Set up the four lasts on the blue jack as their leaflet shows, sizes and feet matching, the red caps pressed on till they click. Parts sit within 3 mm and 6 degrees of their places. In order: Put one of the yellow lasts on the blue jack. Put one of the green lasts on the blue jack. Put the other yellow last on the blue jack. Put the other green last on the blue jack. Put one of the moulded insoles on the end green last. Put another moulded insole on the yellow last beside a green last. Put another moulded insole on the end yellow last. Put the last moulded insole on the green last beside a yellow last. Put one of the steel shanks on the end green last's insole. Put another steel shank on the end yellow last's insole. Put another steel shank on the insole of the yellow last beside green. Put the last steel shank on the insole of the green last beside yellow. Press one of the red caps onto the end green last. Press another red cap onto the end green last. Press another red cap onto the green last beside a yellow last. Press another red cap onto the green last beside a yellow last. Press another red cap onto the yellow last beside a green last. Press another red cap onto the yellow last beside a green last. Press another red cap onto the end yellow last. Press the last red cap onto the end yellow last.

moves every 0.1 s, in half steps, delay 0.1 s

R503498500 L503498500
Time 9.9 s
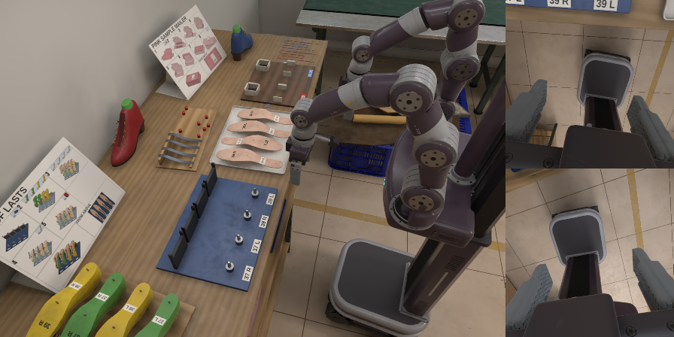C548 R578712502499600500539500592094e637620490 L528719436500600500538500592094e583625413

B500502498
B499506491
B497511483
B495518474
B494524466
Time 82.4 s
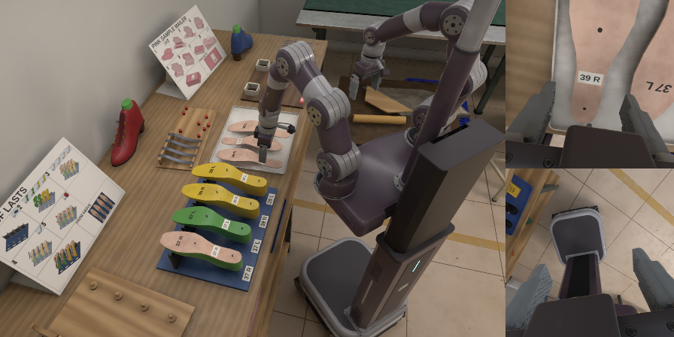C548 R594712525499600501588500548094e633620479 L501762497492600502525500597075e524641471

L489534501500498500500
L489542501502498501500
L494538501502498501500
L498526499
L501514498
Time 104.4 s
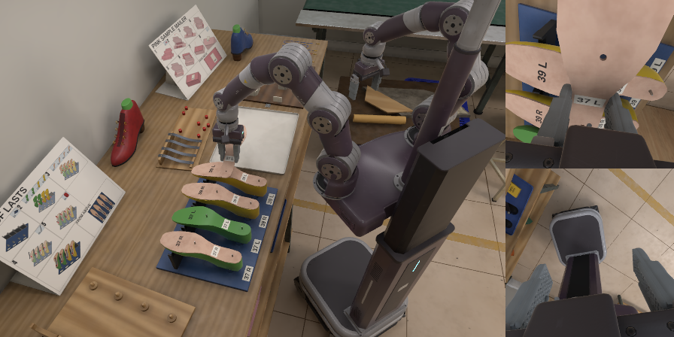C548 R593712525499600501588500548094e633620479 L471733459498599483600500491039e519629445

L500500418498438499500
L501500419497440500500
L500500420497440500500
L499500422499440502500
L497500421500440500500
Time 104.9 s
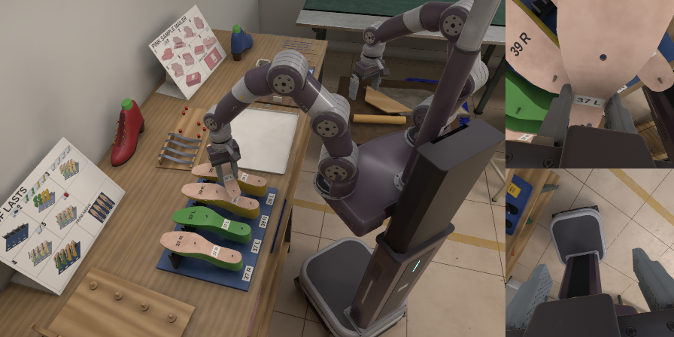C548 R593712525499600501588500548094e633620479 L471733440507598484592500540039e517629438

L497502421498440499500
L499506422497440500500
L497514423499442502500
L498520426499444502500
L499522435497450500500
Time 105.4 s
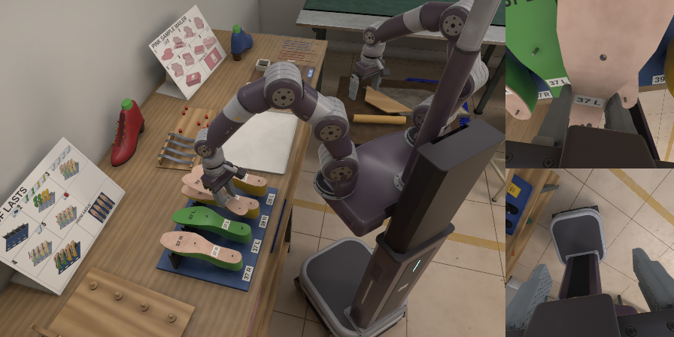C548 R593712525499600501588500548094e633620479 L470735417515598492552499585039e511632425

L499522448497460500500
L499526466499474502500
L501526483499486502500
L502516494500494500500
L501502498
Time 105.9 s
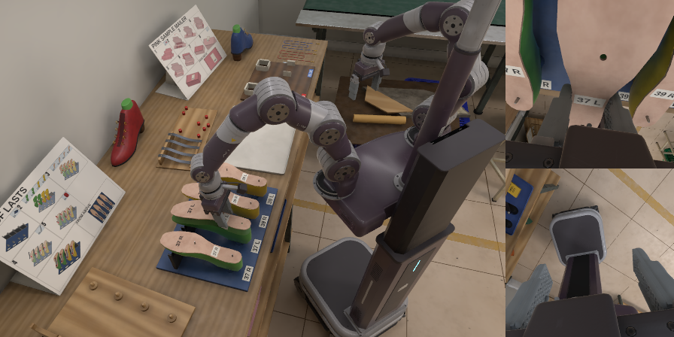C548 R593712525499600501588500548094e633620479 L470742408517598495528500596039e507636420

hold
hold
hold
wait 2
L503498503
hold
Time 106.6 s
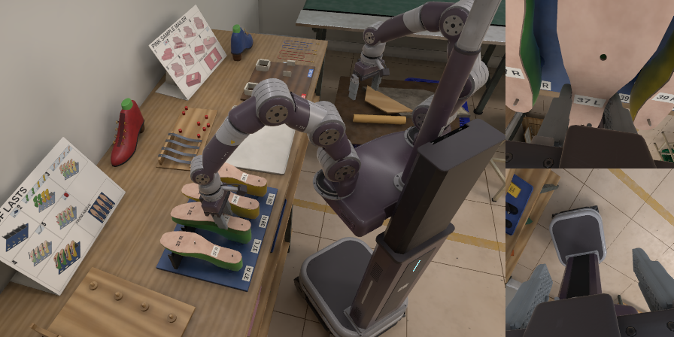C548 R593712525500600501588500548094e633620479 L470742407517598495528500596039e507636420

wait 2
L502500501
L500504503
L500506503
L500506503
hold
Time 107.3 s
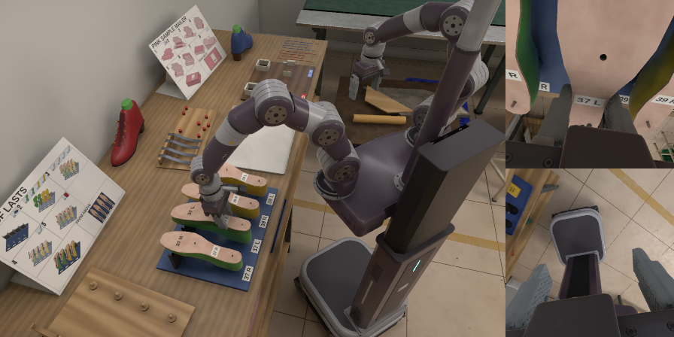C548 R593712525499600501588500548094e633620479 L469744408517598495528500596039e506636420

L502500501
hold
hold
L503500500
L504504498
L503506500
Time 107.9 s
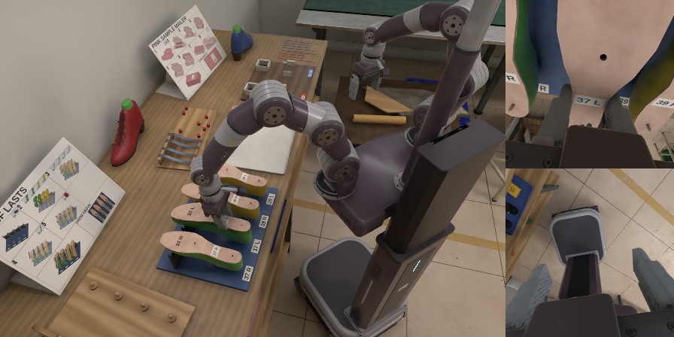C548 R593712525499600501588500548094e633620479 L469745408517598495528500596039e506637420

L503506500
L502508501
L503510500
L503506500
hold
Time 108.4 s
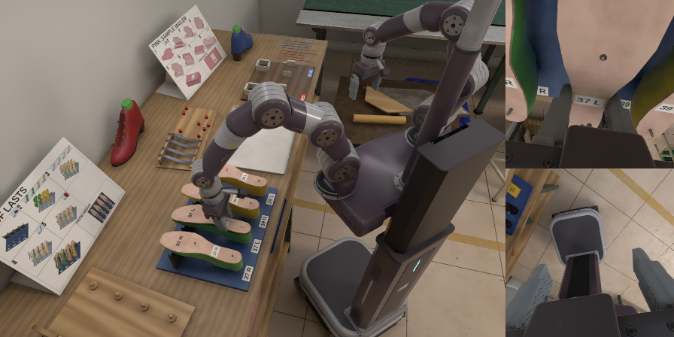C548 R594712525499600501588500548094e633620479 L469747408517598495528500596039e505638420

hold
L502504501501500498521
hold
hold
hold
L504496501
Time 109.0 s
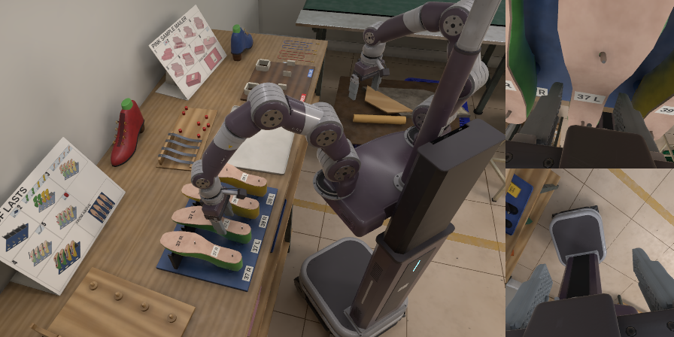C548 R593712525500600501588500548094e633620479 L469748408517598495528500596060e504638420

L504486501
L502474501
L495458503499498502500
L485444506497496503500
L475442508499494504500
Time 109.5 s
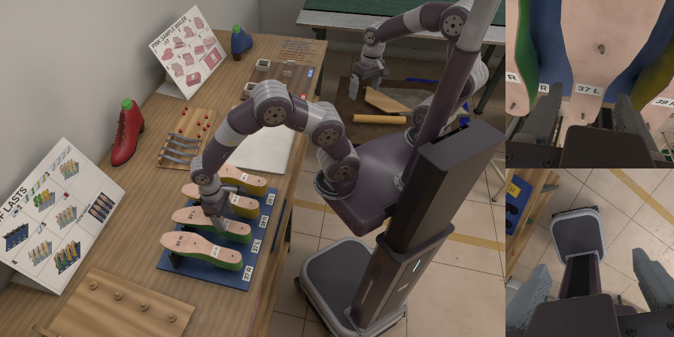C548 R593712525500600501588500548094e633620479 L468741408516599495527501596060e508635421

L468450510499494504500
L470464512499494504500
L477478510499494504500
hold
L499496502
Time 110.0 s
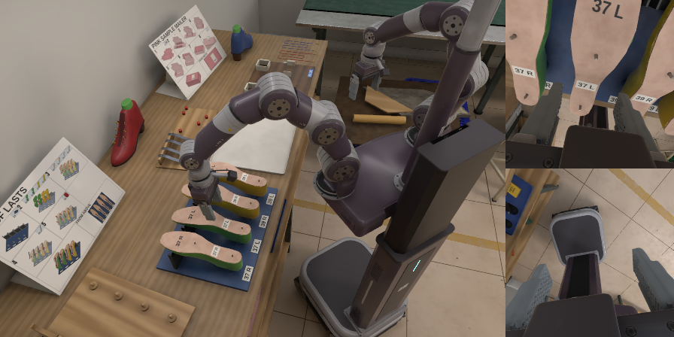C548 R593712525499600501588500548094e633620479 L461731411513599494521503598060e509633422

hold
hold
B503499495
B512496482
B524491465
B534487450
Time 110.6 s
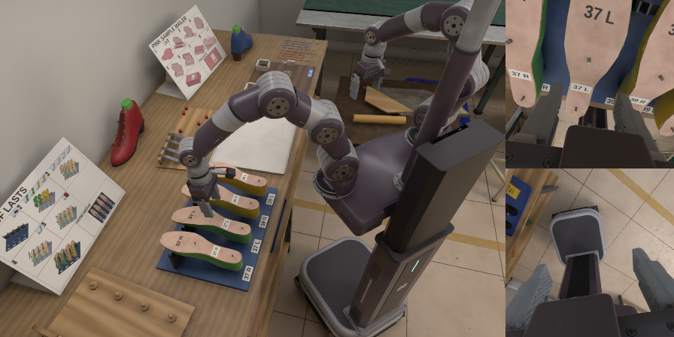C548 R596711527499600501589500545094e634620483 L459731418513599495525502597060e508633433

B539485442
B539484441
B533486449
B524491463
B512496481
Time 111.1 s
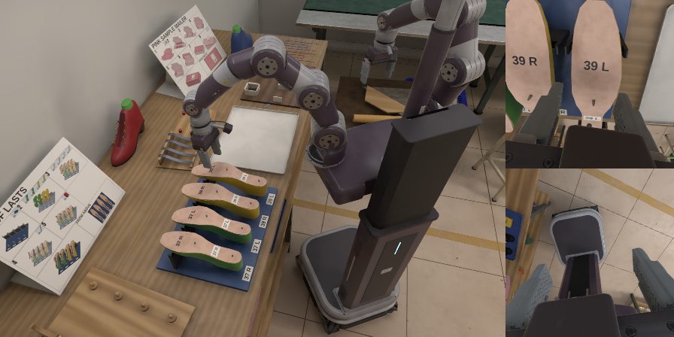C548 R611712549500600500596500528094e640620494 L457731466511599491542503591060e507633466

hold
L498500493
hold
hold
hold
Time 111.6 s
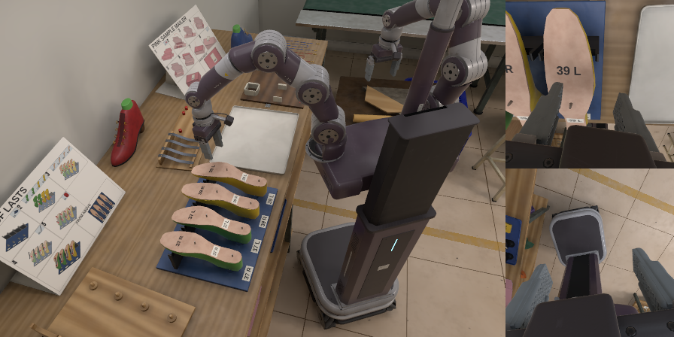C548 R614712550500600501597500525094e641620496 L457731472511599492545502589060e507633472

hold
hold
hold
hold
L491502508500498503486
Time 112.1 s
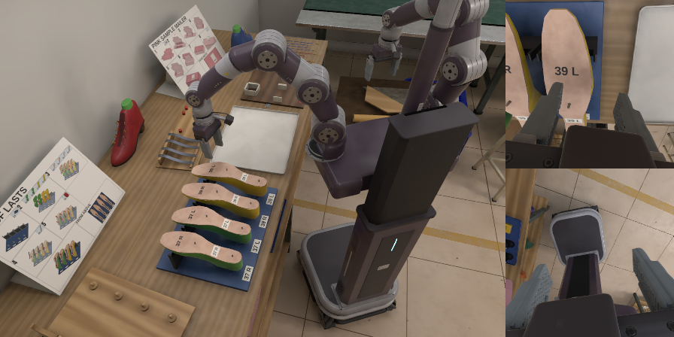C548 R614712550500600501597500525094e641620496 L457731473511599492545503589060e507633472

L475508518502494504500
L456514532505490507500
L436522544505486509500
L418532554507482513500
L406546563507480516500
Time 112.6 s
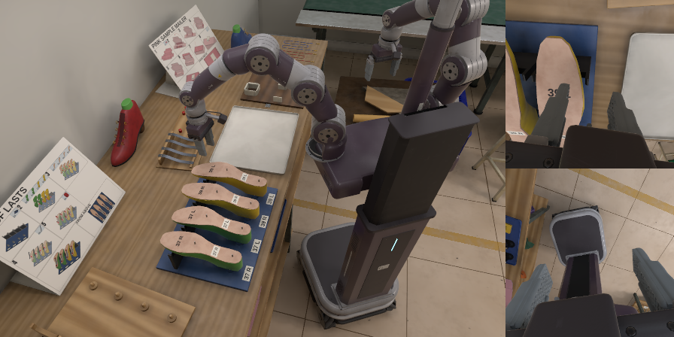C548 R614712550500600501597500525094e641620496 L448734479508600494539502592046e500638474

L407562561507480516500
L415574557507480516500
L431574547506484515500
L446564536504488511500
L463544524502492510500
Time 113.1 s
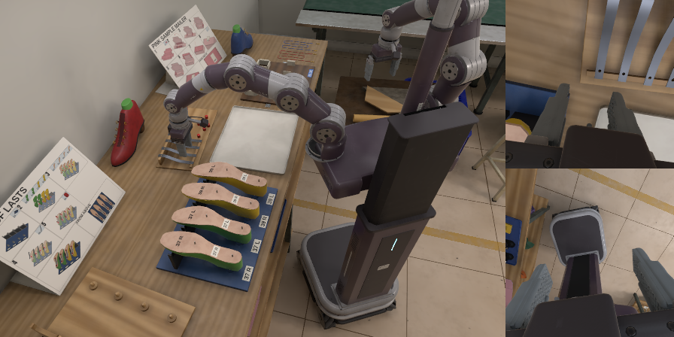C548 R614712550500600501597500525094e641620496 L423754495496600500521501598046e483662483

L476528514504494508500
L489512507
hold
hold
hold
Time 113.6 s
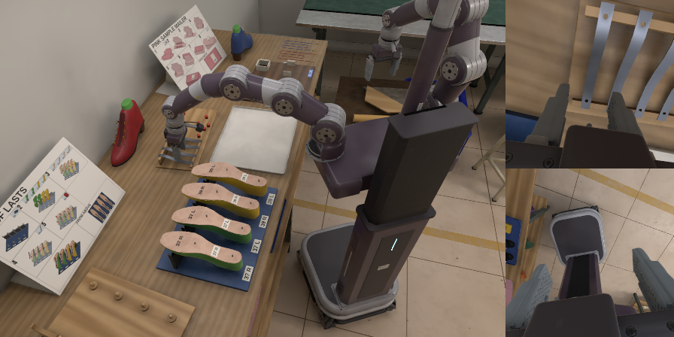C548 R614712550500600501597500525094e641620496 L418759497492600501517500599046e481666484

L494508501499500502482
L487520503
L483536505500500500500
L483544505
L490540502500498500500
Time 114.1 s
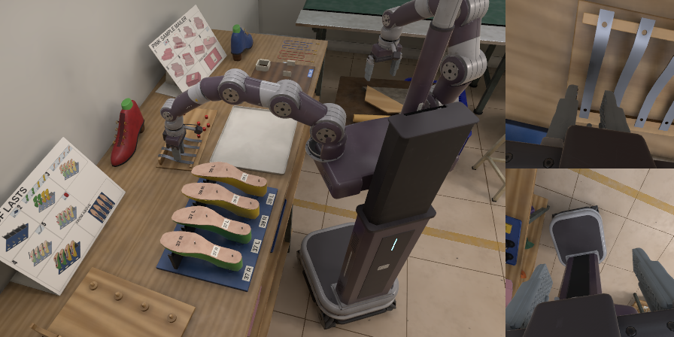C548 R614712550500600501597500525094e641620496 L416764498492600501517501599028e479672484

L497530500
L503514500
hold
hold
hold
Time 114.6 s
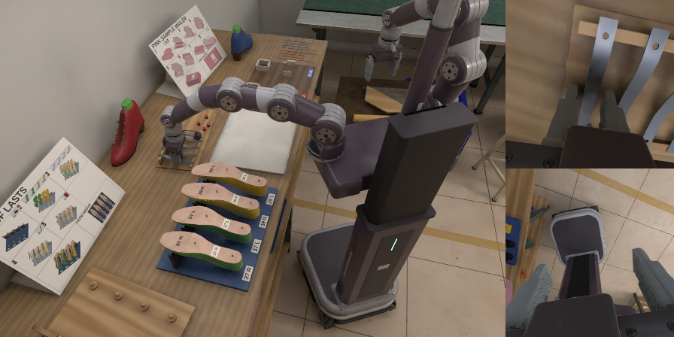C548 R614712550500600501597500525094e641620496 L414771498492600501516501599028e478678485

L501498498500500500472
hold
hold
hold
L503496500
L503484500
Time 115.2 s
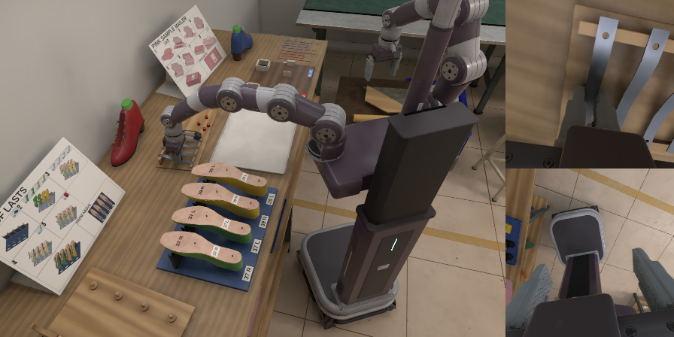C548 R614712550500600501597500525094e641620496 L414771498492600500516501599013e478678485

L501468498
L503446493
L509428482
L521416458500502500500
L530410434
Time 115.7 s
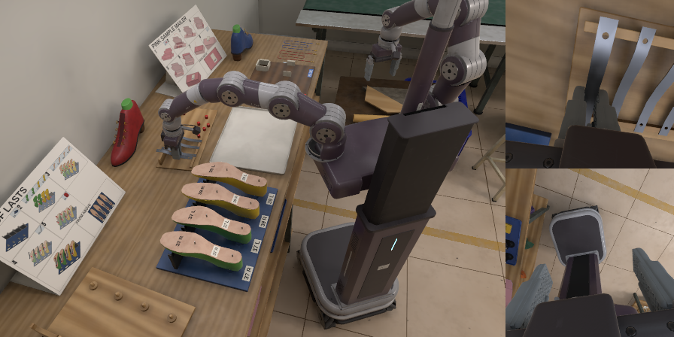C548 R614712551500600501597500525094e641620496 L415758496491600501516501599013e481666482

L536406421
L539408411500502497500
L543430399
L548456390498502499500
L550474384498504499500
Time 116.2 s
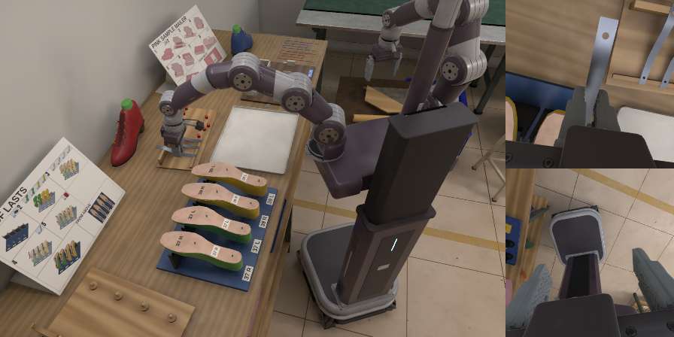C548 R614712550500600501597500525094e641620496 L424738476491600502518500598013e490648471

L551482379
L552486378500502497500
L552488378498502499500
L552492378498504499500
L554496379
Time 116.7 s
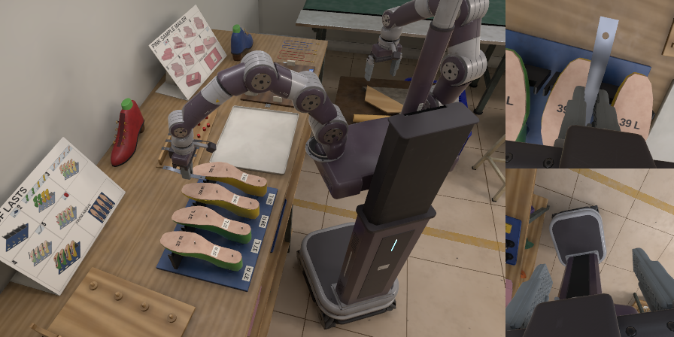C548 R614712550500600501597500525094e641620496 L437734445491600502521500598013e500639456

L553498381498502499500
L551500379498502499500
L551500379498504499500
L551504379
L551514382497502500500
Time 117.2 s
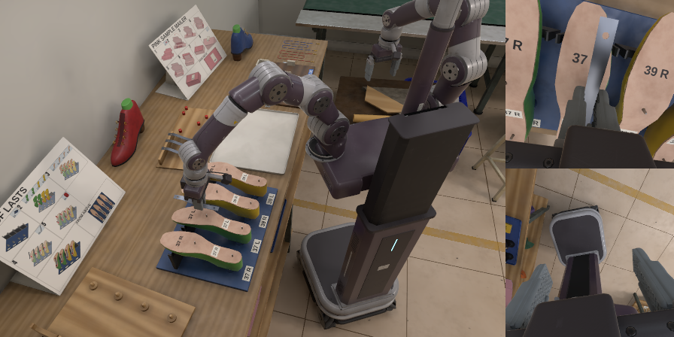C548 R614712550500600501597500525094e641620496 L453734410492600503524499597013e508639438

L548524390497502500500
L540530406
L531532427498502499500
L522528454
L513522474
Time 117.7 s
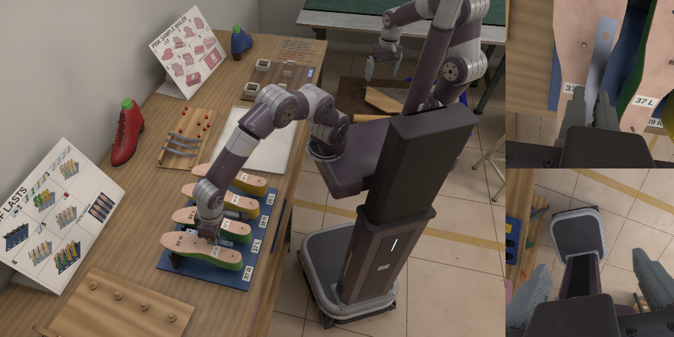C548 R614712550500600501597500525094e641620496 L463741385493600503526499597013e509646425

L506512489497500500500
hold
hold
hold
hold
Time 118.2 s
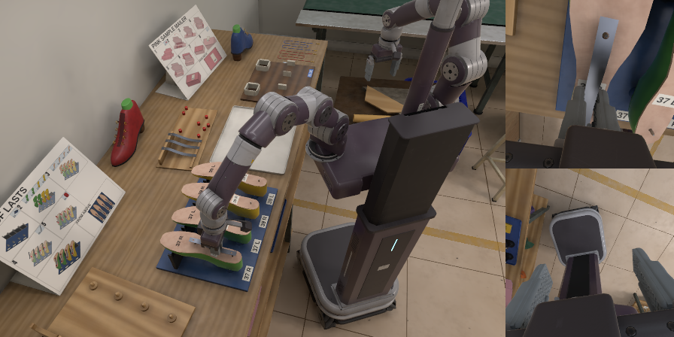C548 R614712550500600501597500525094e641620496 L464744383493600502526500597013e509647424

hold
L502498504
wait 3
L503502503
L503508503
L503510503
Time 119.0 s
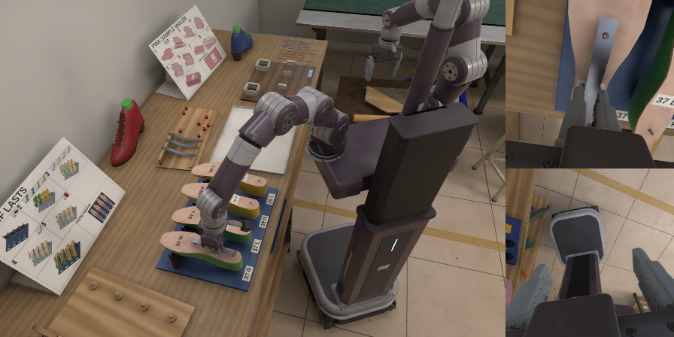C548 R614712550500600501597500525094e641620496 L464744383493600502526500597013e509647424

L502506501
L502504501
L502504501
L503506503
L503508503
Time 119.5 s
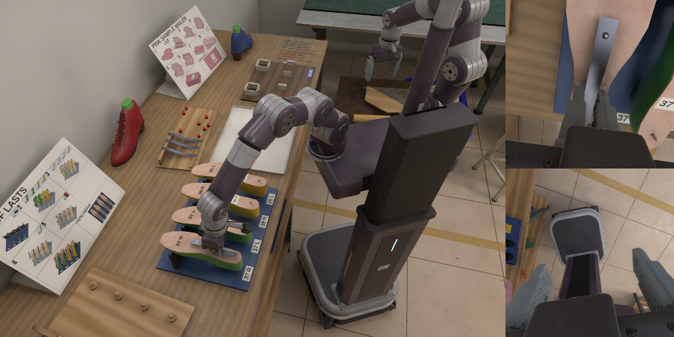C548 R614712550500600501597500525094e641620496 L464747383493600502526500597013e508649423

hold
hold
L502500501500500500532
hold
hold
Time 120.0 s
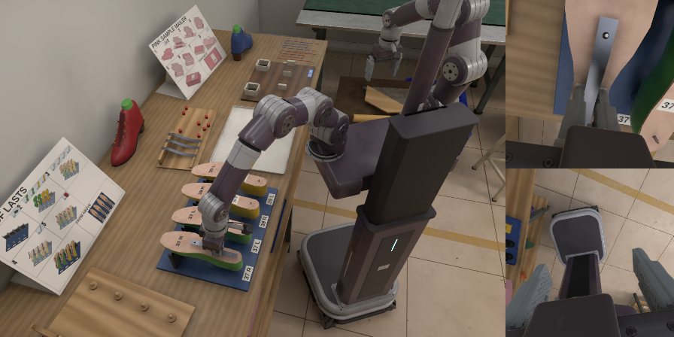C548 R614712550500600501597500525094e641620496 L465747383492600502526500597027e508649423

L500498503
L500494503
L503484503
L502470504
L496454517
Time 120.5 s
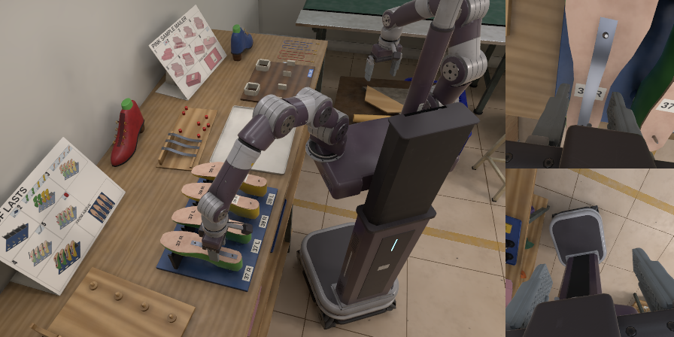C548 R614712550500600501597500525094e641620496 L465746383492600502526500597045e509648424

L490444538500498500500
L478452572
L468468600500498500500
L463482616500498500500
L462490624500498500500
